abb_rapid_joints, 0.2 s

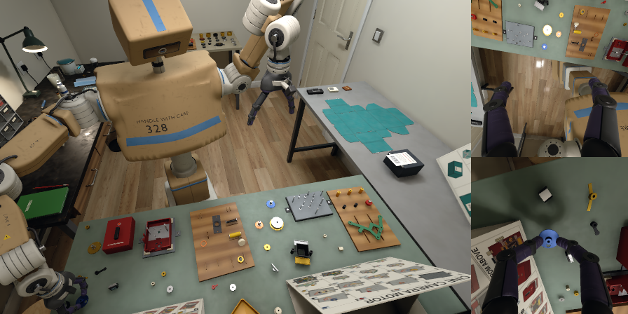R joints 89 44 -121 66 -60 11 -38, 433 -447 62, 0 -1 -100, -90 44 0, 20, tips 0 -18 146, 0 19 147. L joints 165 28 -129 106 -84 61 -123, 298 280 478, 0 0 -100, 0 -100 0, 126, tips 0 75 146, 0 -74 147. Torso joints 587. Base. Camera 794 -52 888, -65 27 -71, 39 92 -1
T_ROB_R: MoveAbsJ [88.8,43.9,-120.6,66.3,-60.1,10.7,-38.4], vmax, fine, tool0;
T_ROB_R: g_MoveTo 20.5;
T_ROB_R: Set_thumb [0.0,-18.4,145.8];
T_ROB_R: Set_index [0.0,18.7,146.6];
T_ROB_L: MoveAbsJ [165.3,28.0,-128.8,105.8,-84.1,60.7,-122.6], vmax, fine, tool0;
T_ROB_L: g_MoveTo 126.1;
T_ROB_L: Set_thumb [0.0,74.6,146.0];
T_ROB_L: Set_index [0.0,-74.1,146.5];
Set_torso [586.9];
Set_base [0.0,0.0,0.0];

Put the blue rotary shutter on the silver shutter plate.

T_ROB_R: MoveAbsJ [93.4,47.4,-117.8,79.8,-65.1,6.3,-32.0], vmax, fine, tool0;
T_ROB_R: g_MoveTo 5.4;
T_ROB_R: Set_thumb [0.0,-11.9,143.4];
T_ROB_R: Set_index [0.0,8.1,143.1];
T_ROB_L: MoveAbsJ [165.3,28.1,-128.8,105.8,-84.1,60.7,-122.6], vmax, fine, tool0;
Set_base [0.0,-0.2,0.0];
